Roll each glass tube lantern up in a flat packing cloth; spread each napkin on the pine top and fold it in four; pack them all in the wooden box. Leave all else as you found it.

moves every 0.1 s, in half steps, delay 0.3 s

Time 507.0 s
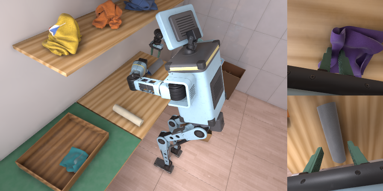C544 R549748641500600500414500552059e624710650 L522785588504600505564494576011e506720510

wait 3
L500506500
L500502500
L502496501498500499490
L501488503
L501480503
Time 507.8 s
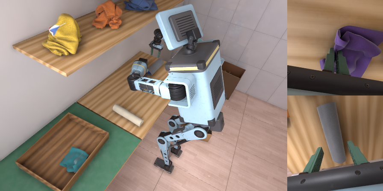C544 R549748641500600500414500551059e624710650 L523784589504600506564493576005e506720510

L501474503
L501468503501502503500
L501466503501506503500
L501462503501506503500
L501462503501506503500
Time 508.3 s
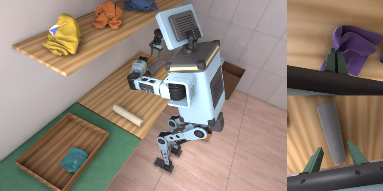C544 R549748641500600500414500552059e624710650 L523780589504600505564494576003e506719511

L501464503500508504500
L501470503e496476507
L502478504499504502500
L501486503
L500494500500502500500
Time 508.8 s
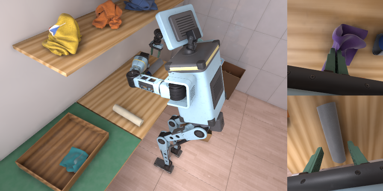C544 R549748641500600500414500552059e624710650 L523771590501600506569495572003e504714512

hold
hold
hold
hold
hold
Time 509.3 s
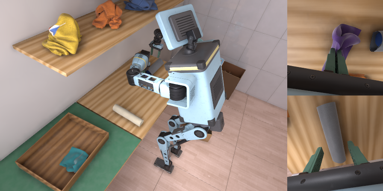C544 R549748641500600500414500552059e624710650 L524767590500600505571496571003e504711513

hold
L500496500
L500494500500502500500
L500490500501504503500
L498486499501504503500
L498480499499504502500
L498478499499506502500
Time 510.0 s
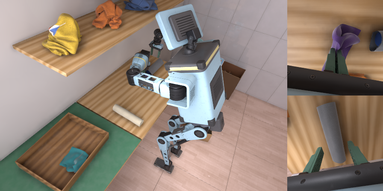C544 R549748641500600500414500552059e624710650 L524767590500600505571496570003e504711513

L500480500
L500484500500504500500
L500488500500504500500
L498492499
hold
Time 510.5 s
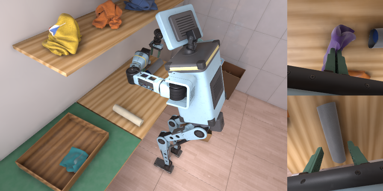C544 R549748641500600500414500552059e624710650 L523762590498600505574498567003e503708513

hold
hold
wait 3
L500496500502502501500
L500492500
L498486499499504502500
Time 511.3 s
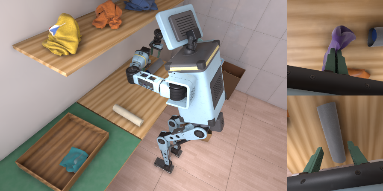C544 R549748641500600500414500552059e624710650 L523760590498600505575498566003e503707513

L499480497499506502500
L498476496501508503500
L496474495501508503500
L498474496499506502500
L498478499499506502500
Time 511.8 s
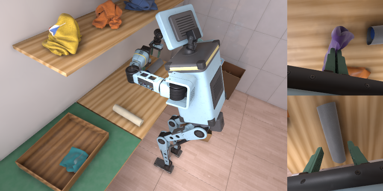C544 R549748641500600500414500552059e624710650 L523756590497600506577498563003e502706513

L498484499
L498490499500502500500
hold
L500498500
hold
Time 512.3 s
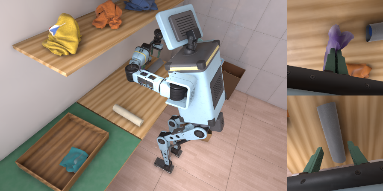C544 R549748641500600500414500552059e624710650 L522751589496600506581500559003e501702512

hold
hold
hold
hold
hold
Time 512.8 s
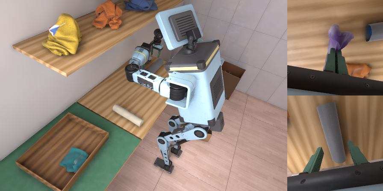C544 R549748641500600500414500552059e624710650 L522750589496600506581500559003e501702512

hold
hold
hold
hold
hold
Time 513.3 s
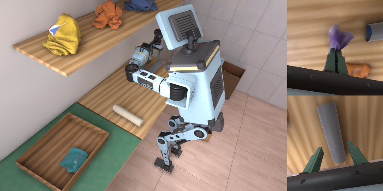C544 R549748641500600500414500552059e624710650 L522750589496600506581500559003e501702512

hold
hold
hold
hold
hold
hold
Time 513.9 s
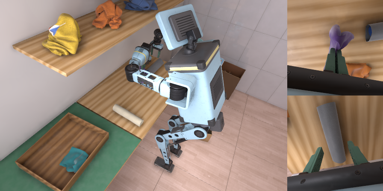C544 R549748641500600500414500552059e624710650 L522750589496600506581500559003e501702512

B500503500
B500509500
B500516500
B500522500
L499500497 B500527500
B500531500
B500533500
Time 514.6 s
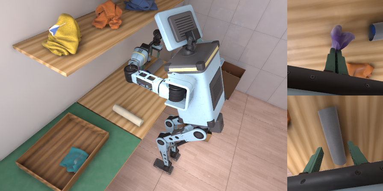C544 R547748637500600500414500552059e622710647 L520750585496600506581500559003e499702509

B500534500
B499533500
B499531500
B500528500
B500523500
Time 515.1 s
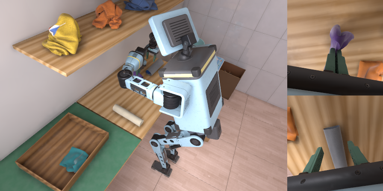C544 R538748622500600500414500552059e614710633 L511750570496600506581500559003e491702495

B500517500
B500510500
hold
hold
hold
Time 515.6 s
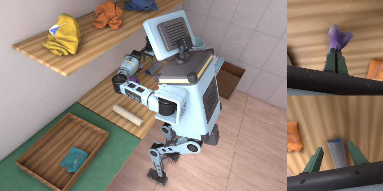C544 R531748611500600500414500551059e607710621 L504750559496600506581499559003e483702483

hold
hold
hold
hold
hold
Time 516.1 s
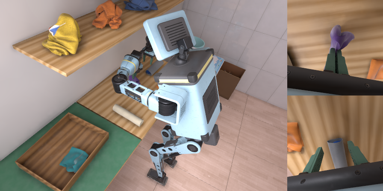C544 R531748611500600500414500552059e606710620 L505750559496600506581500559003e483702482

hold
hold
hold
hold
hold
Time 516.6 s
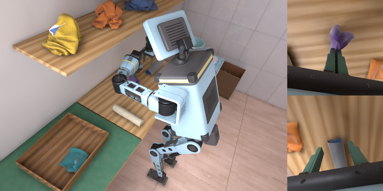C544 R531748611500600500414500552059e606710620 L504750559496600506581500559003e483702482

hold
hold
hold
hold
hold
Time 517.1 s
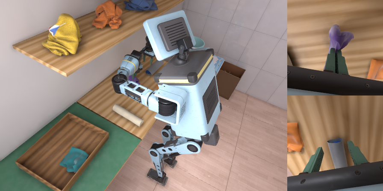C544 R531748611500600500414500552059e606710620 L504750559496600506581500559003e483702482

hold
hold
hold
hold
hold
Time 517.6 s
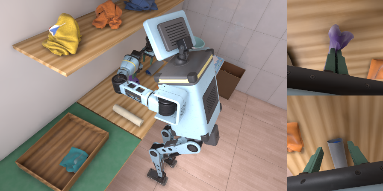C544 R531748611500600500414500552059e606710620 L504750559496600506581500559003e483702482

hold
L498496496500498500500
L494490494500496500500
L488484488500492500500
L483478482499488502500
L477472477499484502500
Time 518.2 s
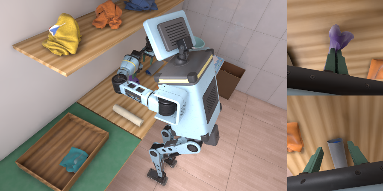C544 R531748611500600500414500552059e606710620 L504750558496600506580500560003e483702482

L474466473499480502500
L470464468501478503500
L469466465501476503500
L464470460502474501500
L461478456500474500500
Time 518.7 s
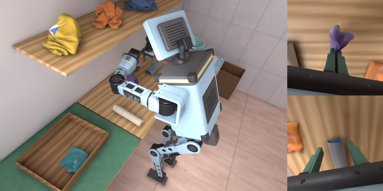C544 R531748611500600500414500551059e606710620 L499744553494600505572500569003e479699477

L457484451501472498500e474492450
L456486448503470499500
L456490445503470499500
L456492445503470499500
L453492446503470499500
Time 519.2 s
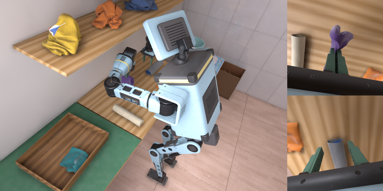C544 R531748611500600500414500552059e606710620 L489736542492600505553500585003e473697466

L453492446503470499500
L454492444503470499500
L456492445502470501500e489494440
L453492446502470501500
L455490447504470500500
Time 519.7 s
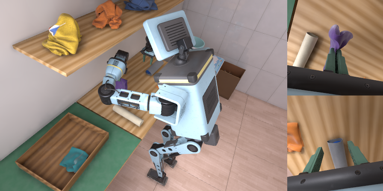C544 R531748611500600500414500552059e606710620 L477734528492599506528496596003e467697450

L454492444504470500500
L453492446503470499500
L453492446503470499500
L455492447503470499500
L453492446503470499500e503492448
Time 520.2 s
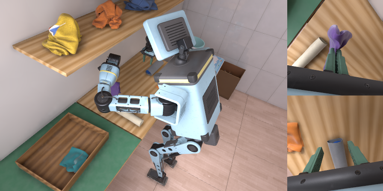C544 R531748611500600500414500552059e606710620 L464731513490599507500493600003e465697434

L454494449503472499500
L453496451503474502500
L453496453503476502500
L453498453503478499500
L454500456503480499500
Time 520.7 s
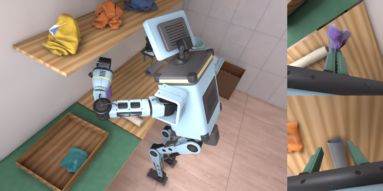C544 R531748611500600500414500552059e606710620 L451729499489599507472490596003e466696420

L455502459502482501500
L453500458502482501500
L453500458504480500500
L453500458504480500500e507494476
L453502458502480501500e507490476
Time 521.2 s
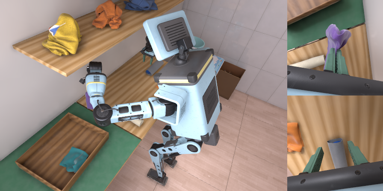C544 R531748611500600500414500552059e606710620 L439729487487599508454487588003e468696411

L453500458502480501500
L455502459503482499500
L455500459504482500500
L453500458503480502500
L453500458503480502500
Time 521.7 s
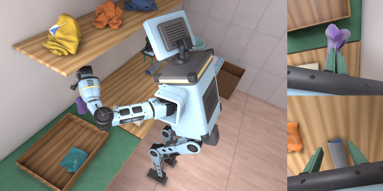C544 R531749611500600500414500552059e606710620 L426729475486599508438485577003e470695405

L453500458503480499500
L455502459503482499500
L457504463502482501500
L460508466502484501500
L463512473503486502500
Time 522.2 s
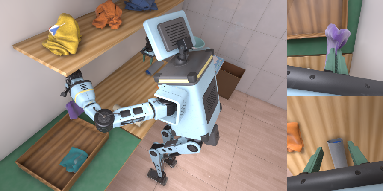C544 R531748611500600500414500551059e606710620 L413729464484598509425482564003e471695402

L467518478503488502500
L472526485502490504500
L476530490502492504500
L477532491501494503500
L478532494502494501500e498502508
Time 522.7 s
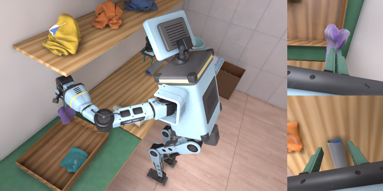C544 R531748611500600500414500552059e606710620 L402732455483598509417480552003e470695403

L480534495503494502500
L480530495502494504500
L483526497502494504500
L488520497
L490514497502498501500
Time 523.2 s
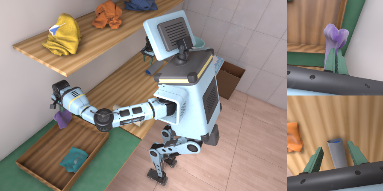C544 R531748611500600500414500552059e606710620 L395741453480597510414478547003e470697405

L494510499
hold
L498502499
hold
L500500500
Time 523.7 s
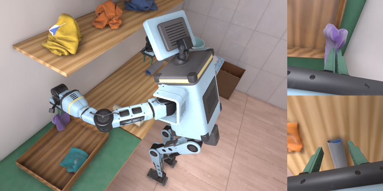C544 R531748611500600500414500552059e606710620 L392746453478597511413476544003e470700406

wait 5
L502502501
L503506499
L503512495
L504518493
L509520493
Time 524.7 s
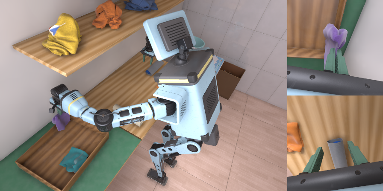C544 R531748611500600500414500552059e606710620 L392746453478597511413476544003e470700406

L513522494
L517520491
L519518488499500497500
L522516487
L522516490
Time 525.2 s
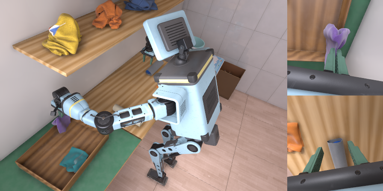C544 R531748611500600500414500551059e606710620 L394751451478597511413476544003e471702403

L521516489
L521518489499500497500
L521518489
L520520491498500496500
L520520491
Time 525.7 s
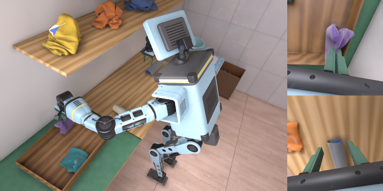C544 R531748611500600500414500552059e606710620 L400756448479597511413477544003e474703397

L520520491499500497500
L517518491499500497500
L514514492
L510510495
L507506497
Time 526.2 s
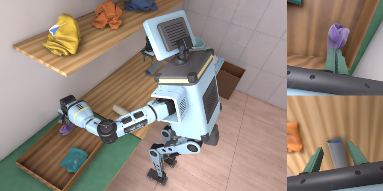C544 R531748611500600500414500552059e606710620 L405761446482598509413480544003e476705393

hold
hold
L500500500
hold
hold
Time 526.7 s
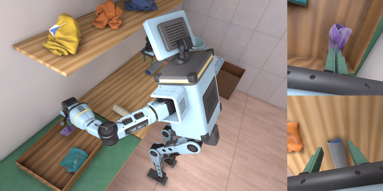C544 R531748611500600500414500552059e606710620 L407763444483598509412480544003e477705391

L503502499
L504504498498498499500
L508508495
L510510495499500497500
L513514494
L516516493
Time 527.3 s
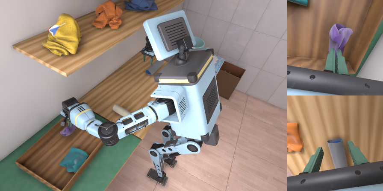C544 R531748611500600500414500552059e606710620 L408764444483598508412481544003e478705391

L517516491498500499500
L517514491499500497500
L516516493499500497500
L514516492
L514516492499500497500
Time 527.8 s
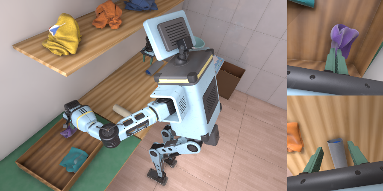C544 R531748611500600500414500551059e606710620 L412768442484598508412483544003e479706388

L516516493
L516516493499500497500
L516516493499500497500
L514518492498500496500
L514518492e503496495
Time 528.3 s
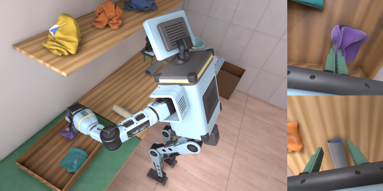C544 R531748611500600500414500552059e606710620 L416772440487599507412485544003e481706386

L514518492499500497500
L514516492499500497500
L513518494
L510514495498500499500
L507508497
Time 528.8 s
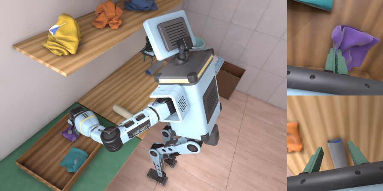C544 R531748611500600500414500552059e606710620 L420778438489599506411488545003e482706384

L505506499499500497500
hold
hold
hold
L500500500498498499500
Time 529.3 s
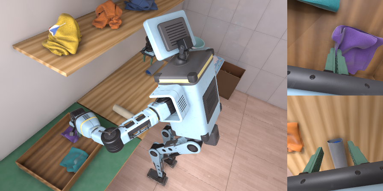C544 R531748611500600500414500552059e606710620 L422780437491599505411490545003e483707384

L500502500498498496500
L500504500497500493500
L500506500496500491500
L500506500496500491500
L500508500496500491500
L500510500495500492500
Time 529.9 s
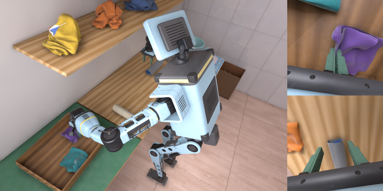C544 R531748611500600500414500552059e606710620 L422780437493600504411493544003e482707385

L501510498496500495500
hold
hold
hold
L501514498
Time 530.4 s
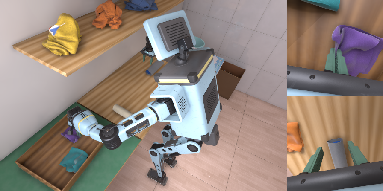C544 R532748611500600500414500552059e606710620 L422781437500600500410500545003e480709389

L501518498
hold
L499506497
hold
hold
hold
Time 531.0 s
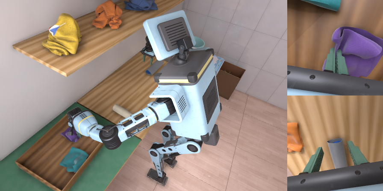C544 R531748611500600500414500551059e606710620 L422783437501600500411501545003e480710389

L500502500
hold
L500504500
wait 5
L500504500
hold
hold
hold
L500506500
hold
hold
hold
L500508500
hold
hold
L495506501500500500510
L491506504501500503516
L491506504
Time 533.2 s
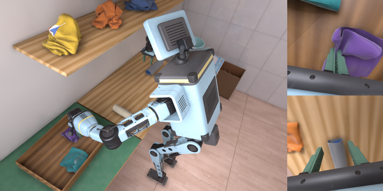C544 R532748611500600500414500552059e606710620 L422783437500600500410500545003e480710389

L492506505501500503509
L492506505
L493506503500500500506
L493504503
L495504504
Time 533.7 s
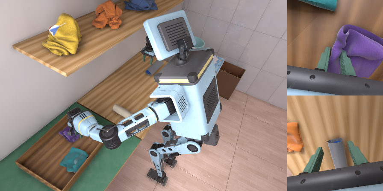C544 R532748611500600500414500552059e606710620 L421783438498600501410498544025e480710390

hold
L499506502
hold
hold
hold
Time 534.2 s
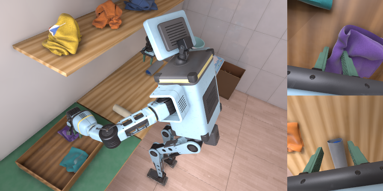C544 R532748611500600500414500551059e606710620 L419783438498600501410498544031e479710391

L499502502498500492500
L499500502493500484500
L499500502491500480500
L499500502489500479497
L499500502491500480500
L499500502491500483492
L498502503495500490500
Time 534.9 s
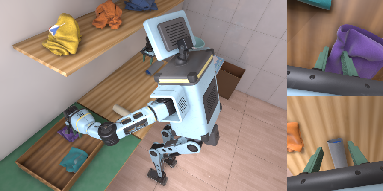C544 R532748611500600500414500552059e606710620 L419783439509600496411509544031e475712399

L495502504496500495496
L495504504
L496504502500502500497
L496504502502502504500
L496504502504500505500
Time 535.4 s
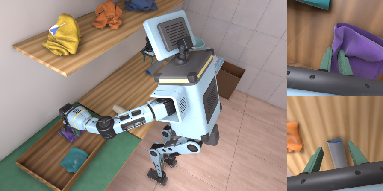C544 R531748611500600500414500551059e606710620 L418782439518598491412520543016e473712405

hold
hold
hold
L500498500501500503503
L500490500500500500519
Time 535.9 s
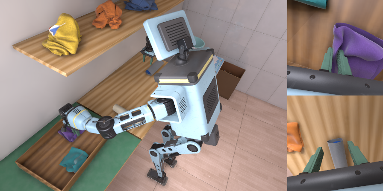C544 R532748611500600500414500551059e606710620 L417782440516598492412518544013e473712405

L496486502
L492484505499500497520
L492488505497500493500
L490492505495500492512
L490498505495500492500
